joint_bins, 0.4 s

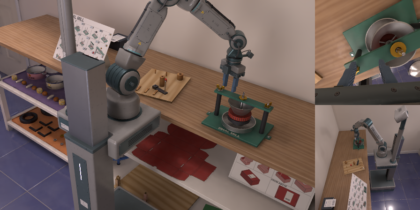R joints 12 28 -37 105 20 54 -36, 429 -317 180, -1 0 -100, -37 -93 0, 48. Torso joints 591. Base. Camera -876 -843 929, 69 49 -53, 60 -80 4

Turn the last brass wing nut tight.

127 112 130 151 120 118 111 111 128 128 128 128
